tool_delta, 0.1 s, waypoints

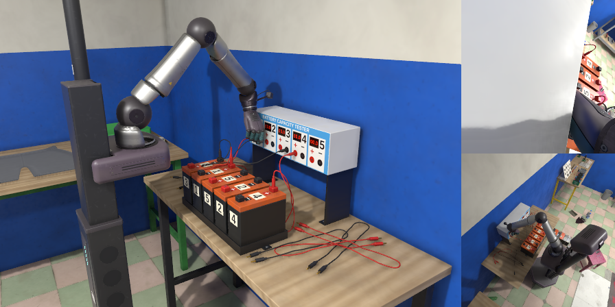R 90 457 1520, -13 94 32, 38 35 -86, 0, tips 16 37 105, 19 56 107, 7 45 63, -10 43 56, -22 42 51. Base. Camera 1502, -1 32 95, 100 2 0

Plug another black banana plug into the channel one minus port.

R512497499500501500500t506522485i505479484m500500500r500500499l500500500 B501500500
